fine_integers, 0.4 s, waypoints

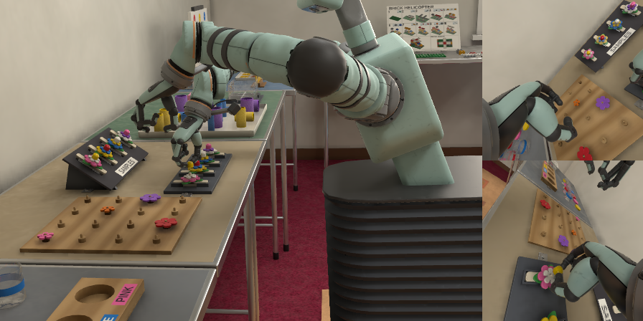R 533 147 53, 0 0 -100, 58 82 0, 4, tips 15 27 90, 16 48 92, 6 38 53. L 549 316 172, 0 0 -100, -100 1 0, 16, tips 14 -20 91, 14 -59 91, 6 -36 63. Base. Camera 206 1478 453, 15 -95 -28, -99 -14 -4
53334,14717,5298,9512,29936,-34,391,1505,2656,9046,1567,4839,9193,573,3775,5278,54892,31573,17185,22096,-22269,21,1551,1394,-1969,9064,1407,-5913,9150,551,-3648,6267,0,0,0

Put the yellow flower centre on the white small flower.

53465,14577,4096,9633,30330,486,0,1573,2993,8915,1637,4442,8979,573,3775,5362,54893,31592,17172,22097,-22264,22,1567,1397,-1962,9065,1364,-5898,9153,553,-3649,6235,-2,10,3
